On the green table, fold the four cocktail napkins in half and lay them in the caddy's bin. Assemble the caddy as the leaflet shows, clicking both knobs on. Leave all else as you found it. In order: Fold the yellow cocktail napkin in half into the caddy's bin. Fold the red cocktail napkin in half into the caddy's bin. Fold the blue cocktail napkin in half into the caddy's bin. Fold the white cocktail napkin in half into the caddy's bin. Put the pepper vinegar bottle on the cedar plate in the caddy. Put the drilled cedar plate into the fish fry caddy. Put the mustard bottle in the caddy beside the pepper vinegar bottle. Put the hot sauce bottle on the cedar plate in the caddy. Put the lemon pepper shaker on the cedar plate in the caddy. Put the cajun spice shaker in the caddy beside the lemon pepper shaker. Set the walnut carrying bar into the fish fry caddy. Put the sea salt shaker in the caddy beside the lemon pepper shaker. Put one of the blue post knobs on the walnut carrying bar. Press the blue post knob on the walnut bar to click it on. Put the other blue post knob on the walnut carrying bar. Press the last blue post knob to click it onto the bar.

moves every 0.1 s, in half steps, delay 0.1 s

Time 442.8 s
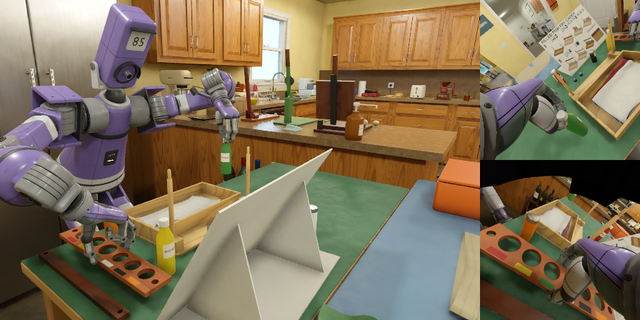C515 R430594405502600503561497579058t515510625i523583625m506584625r490542556e362549429 L489554522500600501440499580012t515467624i524439625m506440625r490457556e483523615

hold
R500488500
R500476500
R500468500500502500500
R499468501
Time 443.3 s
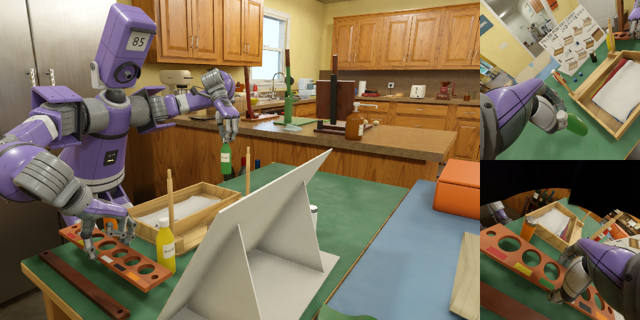C515 R430590405502600503561497579058t515510625i523583625m506584625r490542556e362547428 L489554522500600501440499580012t515467624i524439625m506440625r490457556e483523615

R499466499
R500464500501500499500
R500464500
R500462500
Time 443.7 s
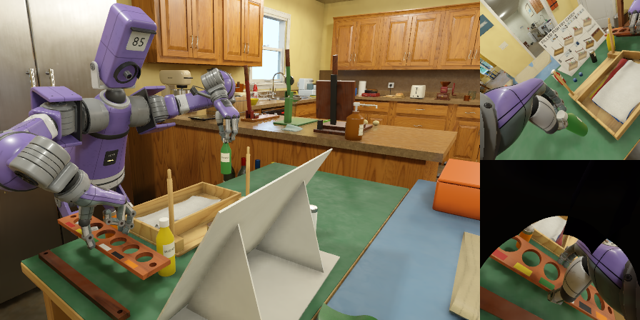C515 R430583405502600503562496579058t515510625i523583625m506584625r490542556e362545428 L489554522500600501440499580012t515467624i524439625m506440625r490457556e483523615

R500456500500502500500e496474499
R501452501500504500500e497474497
R500448500500504500500
R501446501500504500500
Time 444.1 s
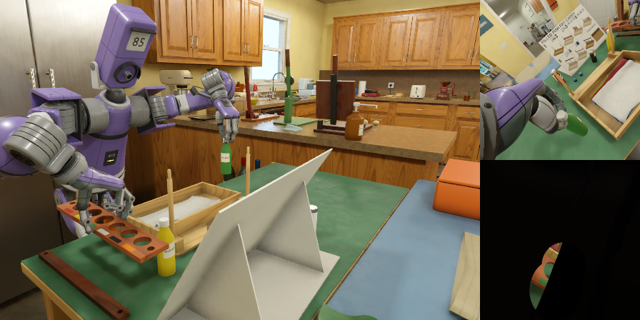C515 R430573405502600503563496577058t515510625i523583625m506584625r490542556e362540428 L489554522500600501440499580012t515467624i524439625m506440625r490457556e483523615

R501444501500504500500
R503442503500506500500
R506444503500512500500
R509444506500518500500
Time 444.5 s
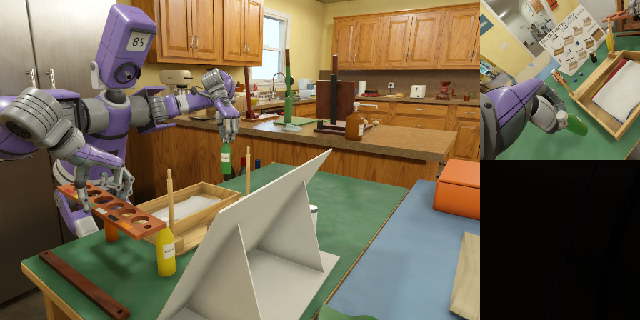C515 R431561405503600503567496574058t515510625i523583625m506584625r490542556e363536427 L489554522500600501440499580012t515467624i524439625m506440625r490457556e483523615

R513444510500524500500
R517442514500526500500
R523450517500528500500
R526460520500528500500e489482500
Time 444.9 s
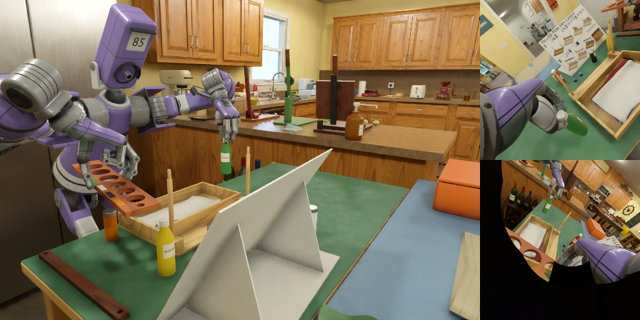C515 R434550408503600502579496561058t515510625i523583625m506584625r490542556e361532427 L489554522500600501440499580012t515467624i524439625m506440625r490457556e483523615

R528472522501530499500 Lt505478492i497513495m500509496
R528480525500530497500
R530484527499530499500
R533486529500530500500
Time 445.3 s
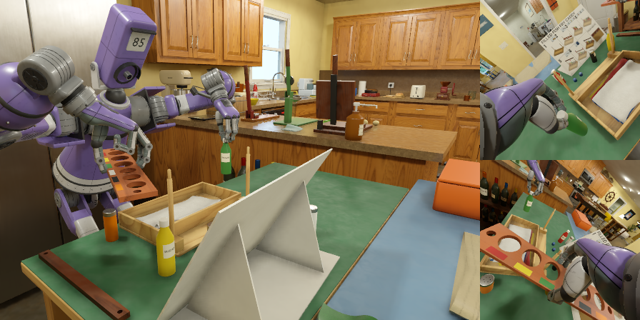C515 R440545412503600501591496542058t515510625i523583625m506584625r490542556e359530427 L489554522500600501440499580012t516467625i524439625m507440625r490457556e483523615

R540486534500532500500
R538490535499532499500
R541490538499532499500
R540492536501532499500 Lt502477492
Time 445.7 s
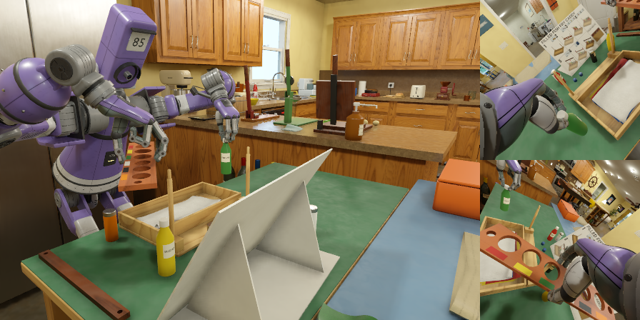C515 R448543419503600500598497520058t515510625i523583625m506584625r490542556e360529427 L489554522500600501440499580012t516467625i524439625m507440625r490457556e483523615

R543494539501530499500
R540496539500530500500e517482503
R540496539499530499500e520482506
R538498538499530499500
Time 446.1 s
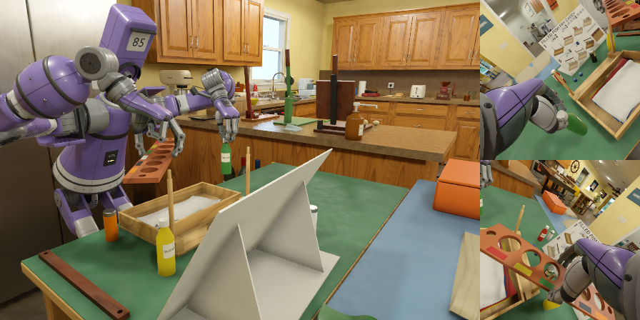C515 R457542427504600499600496499058t515510625i523583625m506584625r490542556e364526428 L489554522500600501440499580012t516467625i524439625m507440625r490457556e483523615

R537500537500528500500
R536500535500528500500
R536500535500526500500
R536502535500524500500
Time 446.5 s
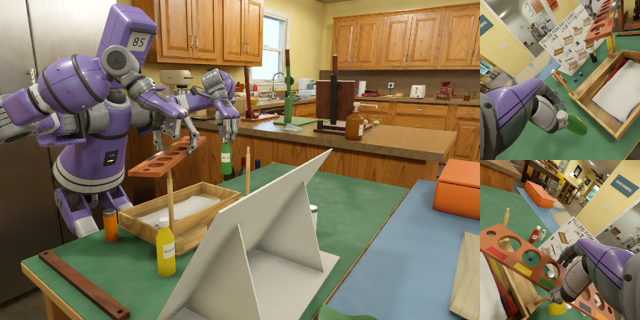C515 R464542435503600498598496478058t515510625i523583625m506584625r490542556e371524430 L489554522500600501440499580012t516467625i524439625m507440625r490457556e483523615

R531502534500524500500
R530502532499522499500
R530502532499520499500
R529502531500520500500
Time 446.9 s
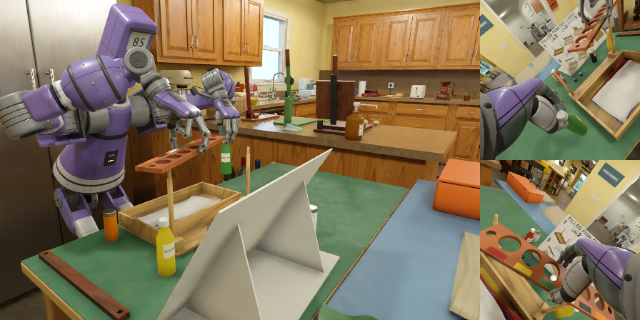C515 R471543441503600497593496463058t515510625i523583625m506584625r490542556e378523432 L489554522500600501440499580012t516467625i524439625m507440625r490457556e483523615

R527502530500518500500e533484515
R526502525500518500500
R524500524500516500500
R523502525500514500500
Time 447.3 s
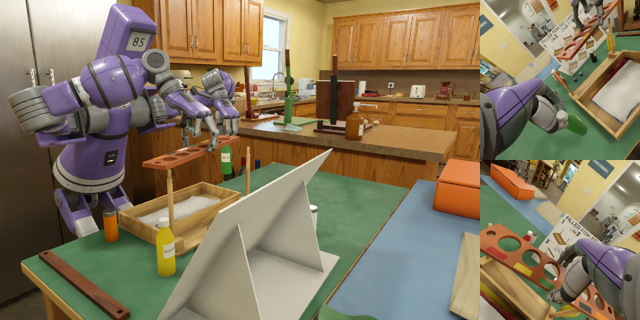C515 R476543447503600497587496451058t515510625i523583625m506584625r490542556e386520435 L489554522500600501440499580012t516467625i524439625m507440625r490457556e483523615

R520502522497514500500
R520504522499514499500
R519504521500512500500 Lt501478492i498513496m500508497
R519508521500510500500
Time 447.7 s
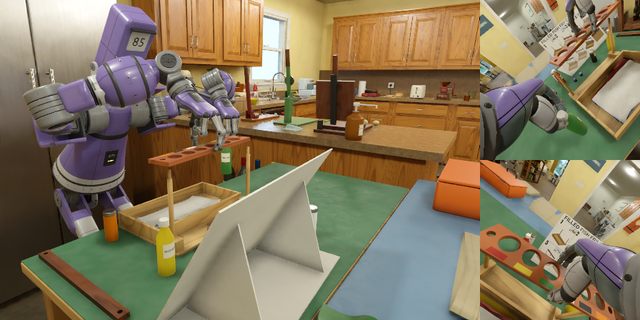C515 R480544451503600496582496443058t515510625i523583625m506584625r490542556e392519439 L489554522500600501440499580012t515467625i524439625m507440625r490457556e483523615

R517508520500510500500
R517510520500510500500
R511506511500506500500
R504502504
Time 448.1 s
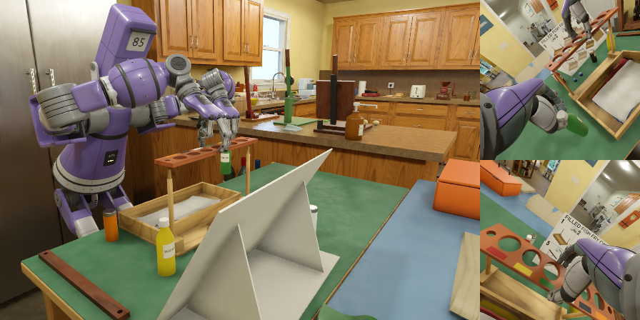C515 R484546455502600496579496438058t515510625i523583625m506584625r490542556e396519441 L489554522500600501440499580012t514467625i524439626m507439626r490457556e483523615

hold
R499498501500500500500 Lt503478492m499509496
R500500500
R501504501
R500510500
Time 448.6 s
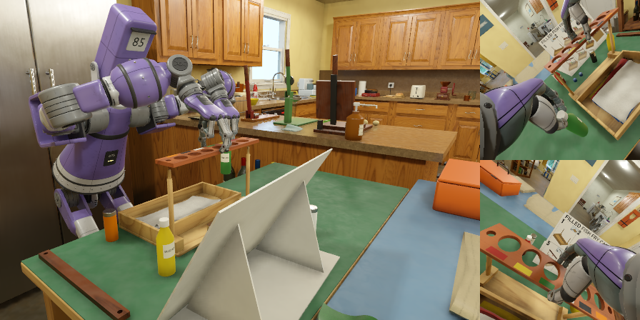C515 R484546455502600496578496438058t515510625i523583625m506584625r490542556e396519442 L489554522500600501440499580012t514466625i524439626m507439626r490457556e483523615

R500512500
R500512500
R500510500
R500512500
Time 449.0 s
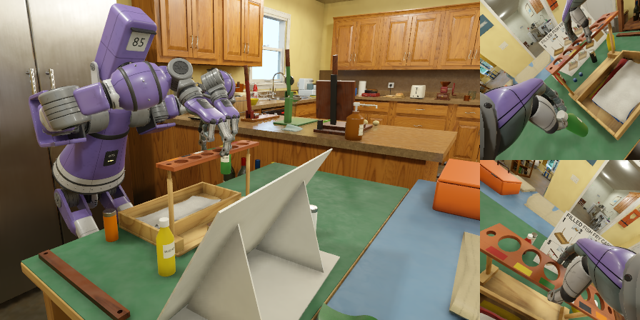C515 R484548455502600496578496438058t515510625i523583625m506584625r490542556e396520441 L489554522500600501440499580012t514466625i524439626m507439626r490457556e483523615

R500512500
R499512501e500496500 Lt504478492
R499512501e500496500
R500510500
